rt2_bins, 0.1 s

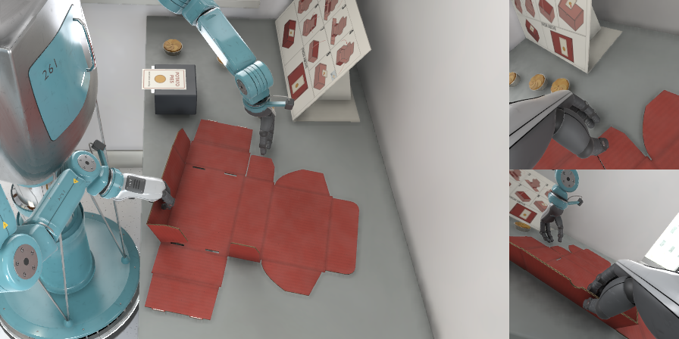R 326 -36 831, 26 27 -93, 96 4 28, 0, tips 16 39 124, 24 51 124, 5 52 125. L 523 207 814, 17 -50 -85, -5 -87 49, 30, tips 15 -24 124, 21 -69 126, 4 -69 125. Base. Camera 567 -756 1956, -4 61 -79, 97 20 11

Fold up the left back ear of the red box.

0 132 128 144 130 136 127 255 128 128 128 128 128 128 128 128 128 131 125 127 128 128 128 175 128 128 128 128 128 128 128 128 128 128 128 128
